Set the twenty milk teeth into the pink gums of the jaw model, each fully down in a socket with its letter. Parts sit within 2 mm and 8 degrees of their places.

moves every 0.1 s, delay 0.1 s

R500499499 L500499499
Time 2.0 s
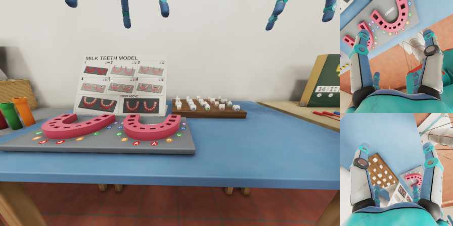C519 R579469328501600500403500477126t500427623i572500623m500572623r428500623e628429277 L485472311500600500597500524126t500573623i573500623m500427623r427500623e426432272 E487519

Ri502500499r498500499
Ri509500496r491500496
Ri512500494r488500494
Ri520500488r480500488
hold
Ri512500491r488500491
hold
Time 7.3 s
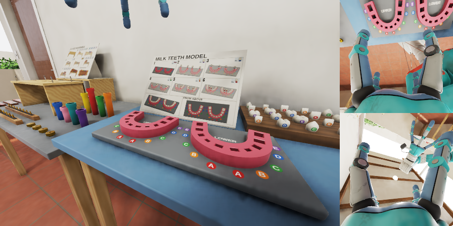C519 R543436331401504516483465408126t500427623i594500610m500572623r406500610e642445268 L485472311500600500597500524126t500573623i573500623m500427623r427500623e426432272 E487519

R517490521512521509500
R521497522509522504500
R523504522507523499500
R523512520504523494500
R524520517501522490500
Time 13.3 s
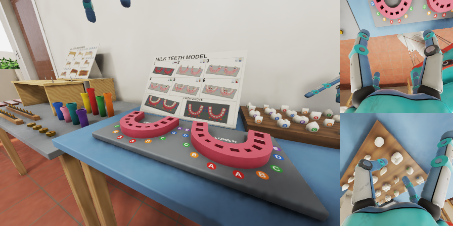C519 R646522339500600500458500409043t500469622i595500609m500525622r405500609e646456268 L469472302500600500597500524126t500573623i573500623m500427623r427500623e408432265 E487519

R501504501t500500501 L493498495
L494498495
Ri501500499r499500499 L495499496
R500499499 L497499497
L498499498
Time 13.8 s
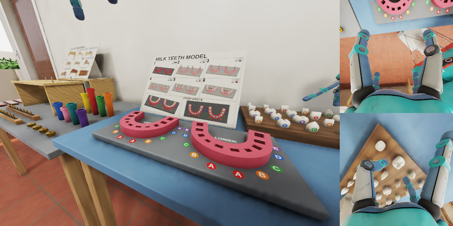C519 R647524339501600500458500409048t500469623i595500610m500531623r405500610e646457269 L466472300500600500597500524126t500573623i573500623m500427623r427500623e405432264 E487519

hold
hold
hold
hold
hold
L501497499
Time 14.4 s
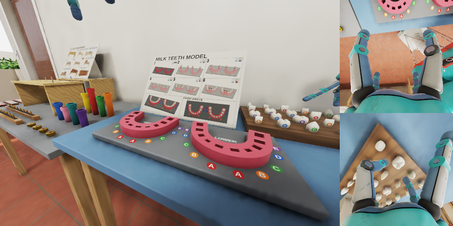C519 R647524339501600500458500409048t500469623i595500610m500531623r405500610e646457268 L465472300500600500597500524126t500573623i573500623m500427623r427500623e404432263 E487519

hold
hold
hold
R501513497t500505500m500496500
R501525495499500501500
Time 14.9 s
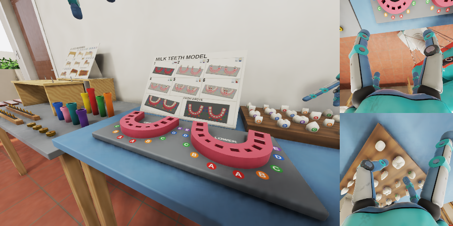C519 R647526339501600500458500409047t500470623i595500610m500530623r405500610e646457268 L465472300500600500597500524126t500573623i573500623m500427623r427500623e405432263 E487519

R501523496t500505500m500495500
R500513498t500505500m500495500
R500506499t500505500m500496500
R500503499t500505500m500495500
Rt500505500m500495500
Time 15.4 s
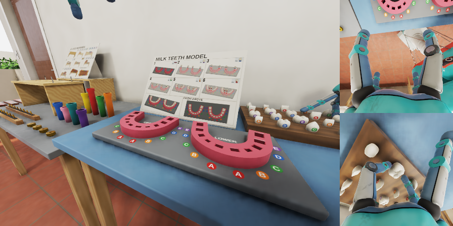C519 R647534338500600499458499409033t500477623i595500610m500524623r405500610e646459269 L465472300500600500597500524126t500573623i573500623m500427623r427500623e405432263 E487519

Rt500505500m500495500
Rt500503500m500495500
Rt500500499m500495500
R500499499t500503499m500498499
Rt500508497i500500499m500493497r500500499
R500495500t500512495i497500502m500488494r503500502
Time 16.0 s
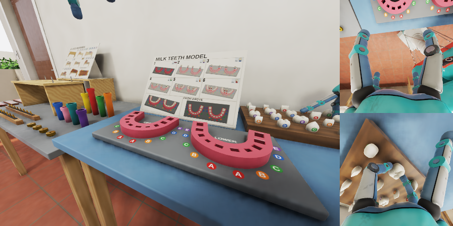C519 R647534338500600499458499409026t500480624i595500610m500519624r405500610e646459269 L465472300500600500597500524126t500573623i573500623m500427623r427500623e405432263 E487519

R500491499t500512495i494500505m500486493r506500504
R500485499t500512495i494500504m500485493r506500504
R499481499500501500500t500511495i496500503r504500503
R495479498500505500500i497500502
R489478498500509500500
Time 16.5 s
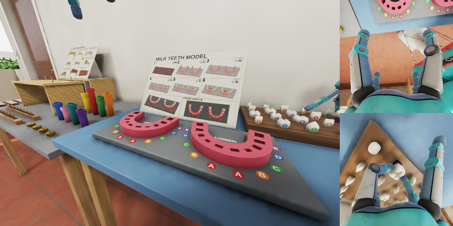C519 R647529338500600499458499409023t500482623i586500617m500519623r415500618e646458268 L465472300500600500597500524126t500573623i573500623m500427623r427500623e405432263 E487519

R481479497500512500500
R471481495500514500500i501500499r499500500
R461484492500514500500
R454487490500515500500
R452491489500515500500r501500500
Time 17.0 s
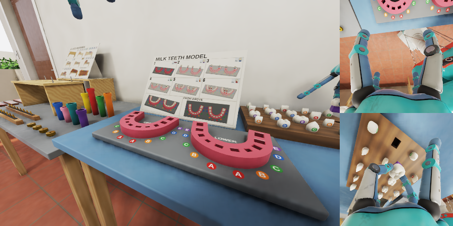C519 R631519335500600500436500423023t500482623i582500620m500519623r416500618e646454266 L465472300500600500597500524126t500573623i573500623m500427623r427500623e405432263 E487519

R451493488499515501500i503500498r502500501
R451495487499515501500r503500502
R451498487500515500500m500484492r504500502
R451499487500515500500e494502515
R451499487499515501500e492501518
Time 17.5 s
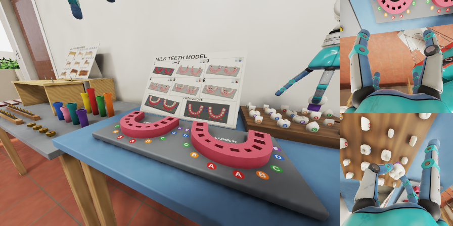C519 R604517329501600500417500444023t500482623i581500620m500519623r419500620e644455271 L465472300500600500597500524126t500573623i573500623m500427623r427500623e405432263 E487519

R451498488499515501500r502500501
R451498488500515500500r503500501
R451499490500515500500
R450499491500516501500
R450499493500516501500 L500499499
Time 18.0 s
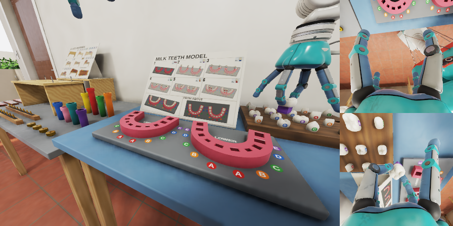C519 R579516323501600500406500467023t500482623i581500620m500519623r423500621e638457282 L465472300500600500597500524126t500573623i573500623m500427623r427500623e405432263 E487519

R450499494499515500500
R450498496499515500500
R449498499500515501500e462504533
R450498502500515501500e459502530
R451498504500515500500e457501527
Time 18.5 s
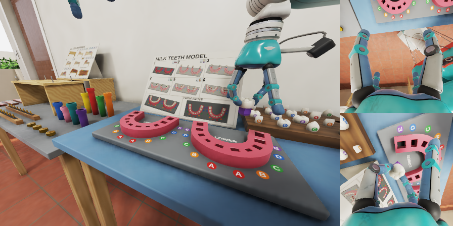C519 R548516321500600500400500498023t500482623i582500620m500519623r424500621e616461305 L465472299500600500597500524126t500573623i573500623m500427623r427500623e405432263 E487519

R457500506500515500500
R464500506500515501500
R475500505500512501500
R485500503500508500500
R493500501500504500500
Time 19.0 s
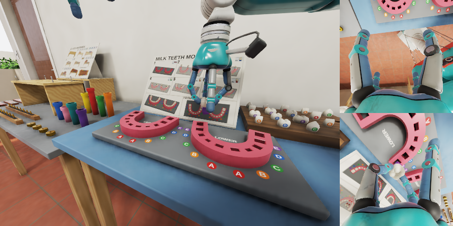C519 R529517324500600499403500523023t500482623i582500620m500519623r424500621e601462312 L465472299500600500597500524126t500573623i573500623m500427623r427500623e405432263 E487519

hold
hold
R501498499501500500500
hold
hold
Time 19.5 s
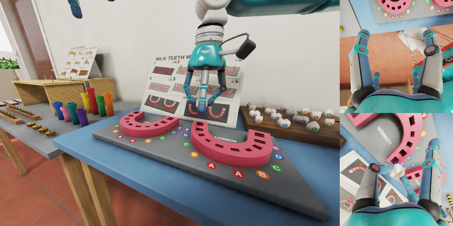C519 R528517324500600500403500526023t500482623i582500619m500519623r424500621e599462313 L465472299500600500597500524126t500573623i573500623m500427623r427500623e405432263 E487519

R501501502501500500500
R502504505502499500500
R502507504
R501510501
R500513500
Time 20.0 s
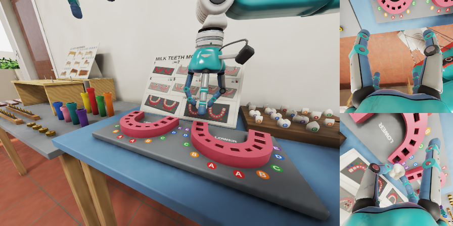C519 R528519326500600502403500525023t500482623i582500619m500519623r424500621e599463313 L465472300500600500597500524126t500573623i573500623m500427623r427500623e405432263 E487519

R500514499
R501513499
R501510499
R500509499
R500509499
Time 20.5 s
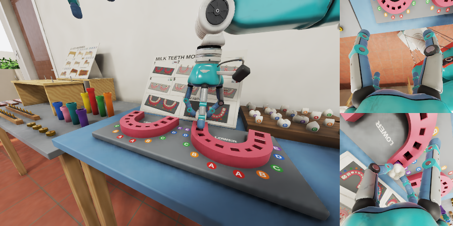C519 R528527326500600502403500525023t500482623i582500619m500519623r424500621e599468313 L465472299500600500597500524126t500573623i573500623m500427623r427500623e405432263 E487519

R500507500
R500504500
hold
R501500499
hold
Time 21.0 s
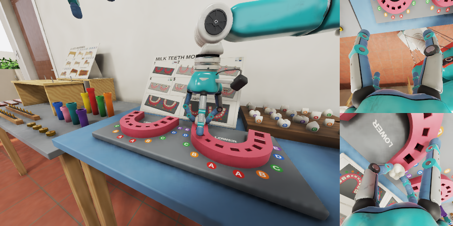C519 R528531326500600502403500525023t500482623i582500619m500519623r424500621e599469313 L465472299500600500597500524126t500573623i573500623m500427623r427500623e405432263 E487519

hold
R500499500t500508497m500488495r501500500
R500498500t500503499i501500500m500496498r501500500
Rt500499500m500501500r499500500
Rt500498500m500502500r499500500
